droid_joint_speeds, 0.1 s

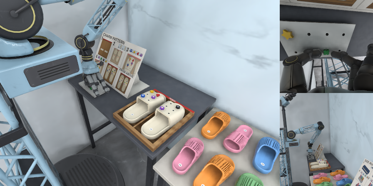R joints 0 72 40 133 80 -44 33, 332 226 805, -11 -13 -98, 3 -99 13, 26, tips 0 -26 158, 30 124 157, 0 23 160, -30 125 157. Torso joints 670. Camera -1 -584 1399, 53 59 -61, 75 -67 1

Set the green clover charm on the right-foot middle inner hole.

[0.00, 0.00, 0.00, 0.00, 0.00, 0.00, 0.00, 0.90, 0.000, 0.031, 0.000, 0.000, 0.000, 0.000, 0.000, 0.000, 0.000, 0.000, 0.000, 0.000, 0.000]
